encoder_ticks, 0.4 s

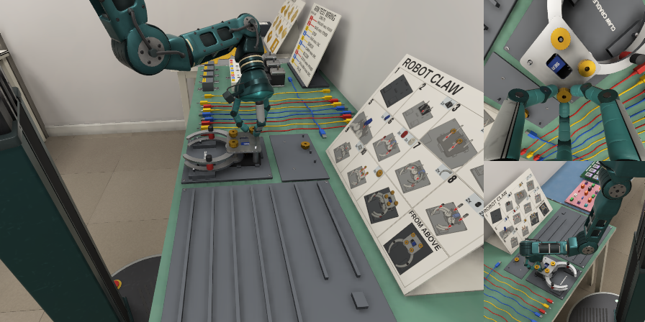R joints -8 8 87 -39 -108 -76, 408 -21 67, 0 0 -100, 25 97 0, 25, tips 0 -21 151, 18 10 151, -18 11 152. Torso joints 811. Base. Camera 17 -581 446, 43 69 -58, 84 -54 -2
1962,2144,3039,1609,814,1183,25,0,-21,151,18,10,151,-18,11,152,811,0,0,2048

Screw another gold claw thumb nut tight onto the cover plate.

1951,2090,3109,1594,961,978,31,0,-24,152,20,12,152,-21,12,153,811,0,0,2048
